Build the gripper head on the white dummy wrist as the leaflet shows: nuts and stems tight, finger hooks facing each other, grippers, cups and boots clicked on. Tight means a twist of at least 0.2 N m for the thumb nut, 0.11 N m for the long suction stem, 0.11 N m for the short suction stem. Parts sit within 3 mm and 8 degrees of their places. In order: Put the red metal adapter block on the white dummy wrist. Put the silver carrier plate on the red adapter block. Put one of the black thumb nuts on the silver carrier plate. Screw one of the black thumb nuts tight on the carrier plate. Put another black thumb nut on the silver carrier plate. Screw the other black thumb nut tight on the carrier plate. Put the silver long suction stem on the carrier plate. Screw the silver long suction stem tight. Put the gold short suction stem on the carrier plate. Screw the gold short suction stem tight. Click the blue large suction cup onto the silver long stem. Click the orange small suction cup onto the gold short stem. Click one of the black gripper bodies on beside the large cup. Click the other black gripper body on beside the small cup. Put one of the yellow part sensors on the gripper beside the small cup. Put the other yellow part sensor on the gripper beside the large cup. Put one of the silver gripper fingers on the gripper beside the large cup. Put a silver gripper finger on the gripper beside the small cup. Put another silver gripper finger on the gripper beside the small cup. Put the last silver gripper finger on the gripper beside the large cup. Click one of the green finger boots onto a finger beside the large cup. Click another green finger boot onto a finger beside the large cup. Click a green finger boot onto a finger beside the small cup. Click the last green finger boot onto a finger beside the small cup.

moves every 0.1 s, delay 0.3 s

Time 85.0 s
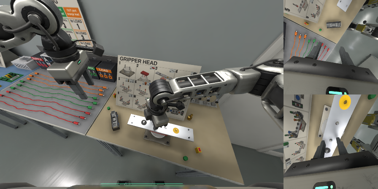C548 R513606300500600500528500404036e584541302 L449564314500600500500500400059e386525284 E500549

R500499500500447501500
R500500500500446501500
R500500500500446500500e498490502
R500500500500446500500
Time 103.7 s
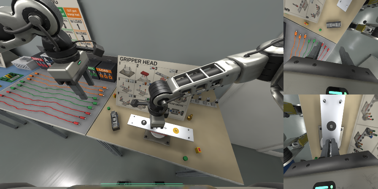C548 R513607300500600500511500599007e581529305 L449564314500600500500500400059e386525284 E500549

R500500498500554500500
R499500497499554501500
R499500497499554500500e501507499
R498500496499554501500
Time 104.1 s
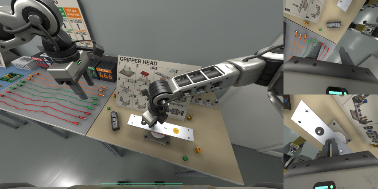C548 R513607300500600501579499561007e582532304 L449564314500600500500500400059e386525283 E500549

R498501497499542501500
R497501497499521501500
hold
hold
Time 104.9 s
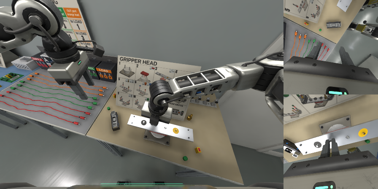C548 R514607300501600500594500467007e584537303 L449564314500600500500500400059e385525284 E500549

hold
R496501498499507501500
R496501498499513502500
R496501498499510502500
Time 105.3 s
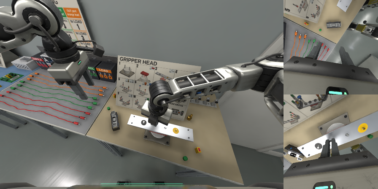C548 R514607300501600501589499454007e583537303 L449564314500600500500500400059e385525284 E500549

hold
hold
R496501498500508501500e499499501
R496501498500515501500
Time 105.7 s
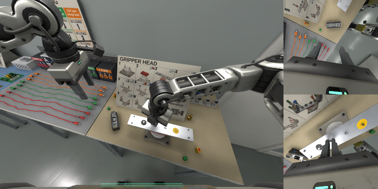C548 R514607300501600500582500443007e584538303 L449564314500600500500500400059e385525284 E500549

R496501498500511501500
hold
hold
R496501499499508501500
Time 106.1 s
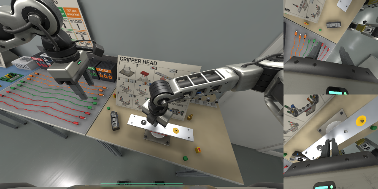C548 R514607300501600501575500434007e584538303 L449564314500600500500500400059e386525284 E500549

R496501499499514502500
R496501499500510502500
hold
hold
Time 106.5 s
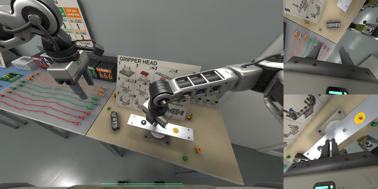C548 R514607300501600500570499428007e584538303 L449564314500600500500500400059e385525284 E500549

R496500499500500501529
hold
hold
R500501500
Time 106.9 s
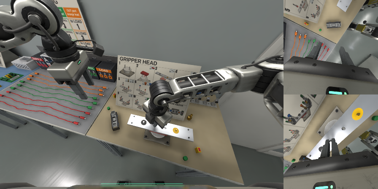C548 R514607300501600500563500422007e584539303 L449564314500600500500500400059e385525284 E500549

R501501500500497500500
R501500500500483500500
R500499500500467500500
R500500500500459500500e498490502
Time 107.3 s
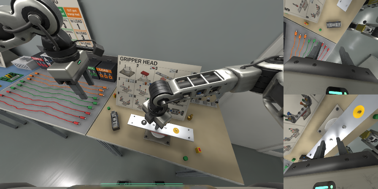C548 R513607300500600500563500422036e584539303 L449564314500600500500500400059e386525284 E500549

R500501500500458500500
R500500501500459500500
R500500500500459500500
R500499500500458500500
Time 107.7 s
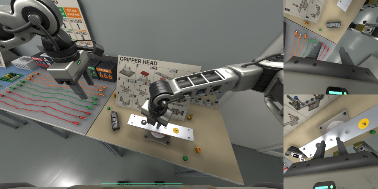C548 R513607300500600500589500454036e584537303 L449564314500600500500500400059e386525284 E500549

R500500500500461500500
R500500500500476500500
R500500500500491500500
hold
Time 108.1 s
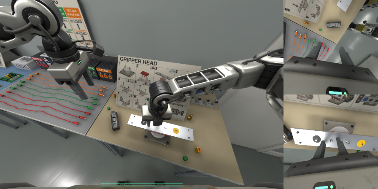C548 R513607300500600500599500515036e583535304 L449564314500600500500500400059e386525284 E500549

R500500500500500500464
hold
hold
hold
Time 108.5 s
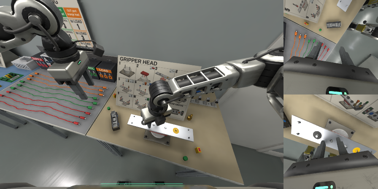C548 R513607300500600500593500536036e583534304 L449564314500600500500500400059e386525284 E500549

R498500499500503500500
R498500499500520500500
R498500499500538501500e500505499
R498500499500546501500
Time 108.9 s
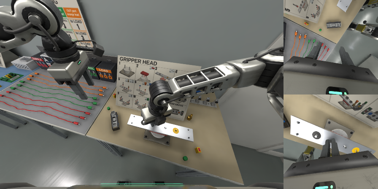C548 R513607300500600500593500536007e583534304 L449564314500600500500500400059e386525284 E500549

R497500498500547501500
R497500498499548500500e499506500
R497500498500545501500
R497500498500528502500
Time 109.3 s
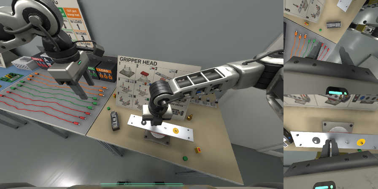C548 R513608300500600500600500492007e583536303 L449565314500600500500500400059e386525284 E500549

hold
R497500499499503501500
hold
R497500499500501501529
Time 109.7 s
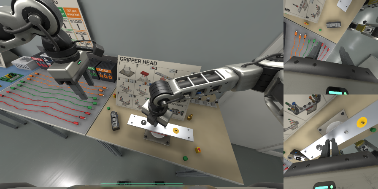C548 R514607300501600501579500439007e584538303 L449564314500600500500500400059e385525284 E500549

hold
hold
hold
R500500500500498500500
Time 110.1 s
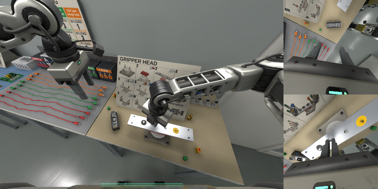C548 R513607300500600500578500437015e584538303 L449564314500600500500500400059e386525284 E500549

R500500500500483500500
R500500500500467500500
R500500500500460500500
R500500500500458500500
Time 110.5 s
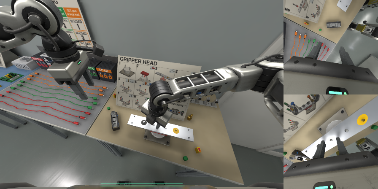C548 R513607300500600500578500438036e584538303 L449564314500600500500500400059e386525284 E500549

R500500500500458500500e497490502
R500500500500458500500
R500500500500458500500
R500500500500461500500
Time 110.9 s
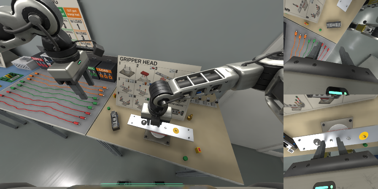C548 R513607300500600500599500489036e583536303 L449564314500600500500500400059e386525284 E500549

R500500500500476500500
R500500500
R500500500500499500500
R500500500500500500464
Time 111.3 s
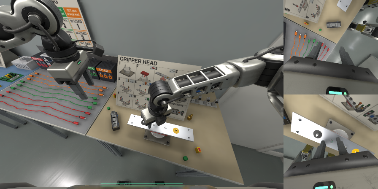C548 R513607300500600500588500548036e583533304 L449564314500600500500500400059e386525284 E500549

hold
hold
hold
R498500499500503500500
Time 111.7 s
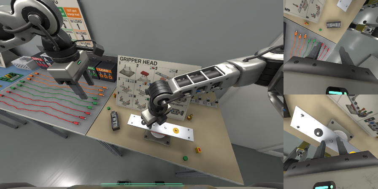C548 R513607300500600500584500554025e582533304 L449564314500600500500500400059e386525284 E500549

R498500499500519500500
R498500499500537501500
R498500498499546501500e502505499
R498500498499548501500
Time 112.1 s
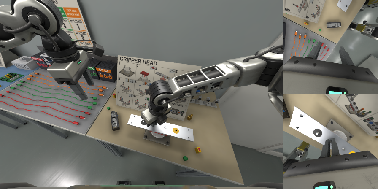C548 R513607300500600500585499553007e582533304 L449564314500600500500500400059e386525284 E500549

R498500498500548501500
R497500498500544501500
R497500497499528501500
R497500498499511501500
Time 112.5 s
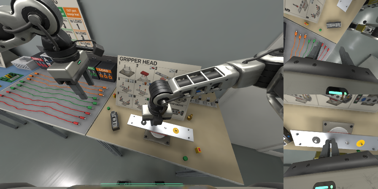C548 R513607300501600500600499495007e583535304 L449564314500600500500500400059e386525284 E500549

hold
hold
R496500498500523501500
R496500498500546501500e501507499
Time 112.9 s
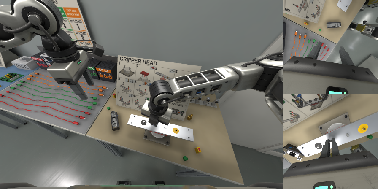C548 R514607300501600500589499455007e584537303 L449564314500600500500500400059e386525284 E500549

R497500499500554501500e500506499
R497500499500551501500
R497500499500533501500
hold
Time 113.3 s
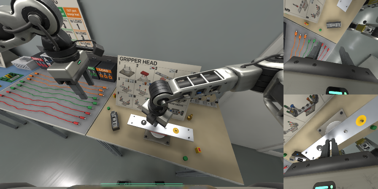C548 R514607300501600501570500429007e584538303 L449564314500600500500500400059e386525284 E500549

hold
R497500500
R497500500500501501529
hold
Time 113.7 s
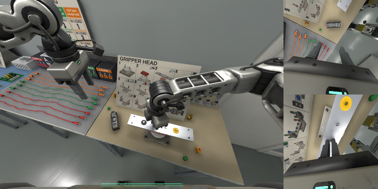C548 R514607300501600500529500404007e584540302 L449564314500600500500500400059e386525284 E500549

hold
hold
R501500500500497500500
R500500500500480500500
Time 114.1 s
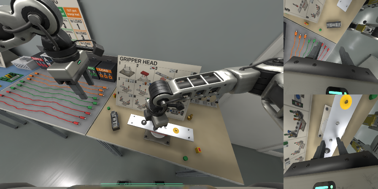C548 R513607300500600500529500404036e584540303 L449564314500600500500500400059e386525284 E500549

R500500500500461500500
R500500500500451500500
R500500500500450500500e498490502
R500500500500450500500
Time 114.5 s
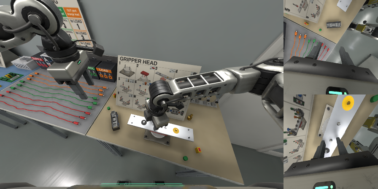C548 R513607300500600500540500409036e584540303 L449564314500600500500500400059e386525284 E500549

R500500500500450500500
R500500500500450500500
R500500500500450500500
R500499500500450500500e497489502
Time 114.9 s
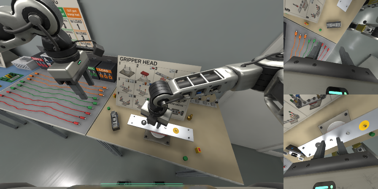C548 R513607300500600500592500460036e583537303 L449564314500600500500500400059e386525284 E500549

R500500500500453500500
R500500500500470500500
hold
hold
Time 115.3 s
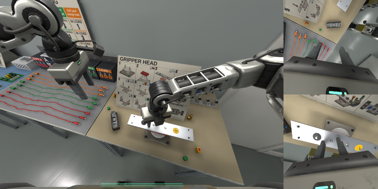C548 R513607300500600500594500533036e583533304 L449564314500600500500500400059e386525284 E500549

R500500500500500500464
hold
hold
hold
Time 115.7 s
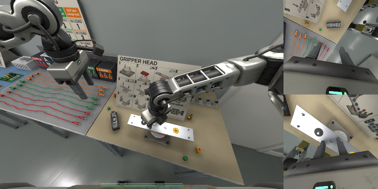C548 R513607300500600500582500557036e582532304 L449564314500600500500500400059e386525284 E500549

R498500499499504500500
R498500499500520500500
R498500498500537500500
R498500498500545501500
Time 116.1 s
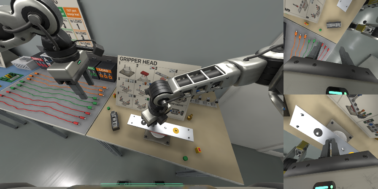C548 R513607300500600500582500557007e582532304 L449564314500600500500500400059e386525284 E500549

R498500498500547501500
R498500497500548501500e501505499
R497500497499545501500
R497500497499529501500
